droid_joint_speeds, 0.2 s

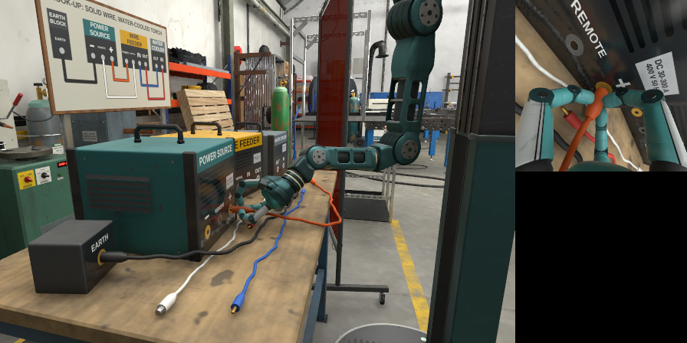R joints -30 -4 98 16 -45 64, 510 200 55, 90 0 -44, 22 -87 45, 17, tips 0 -20 136, 10 6 133, -16 9 136. Torso joints 714. Base. Camera 233 1003 344, 26 -94 -22, -96 -27 -1

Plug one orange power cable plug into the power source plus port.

[-0.07, -0.10, -0.12, -0.04, 0.39, -0.11, 0.86, 0.000, -0.007, 0.000, 0.009, 0.004, 0.000, -0.006, 0.005, 0.001, 0.000, 0.000, 0.000, 0.00]
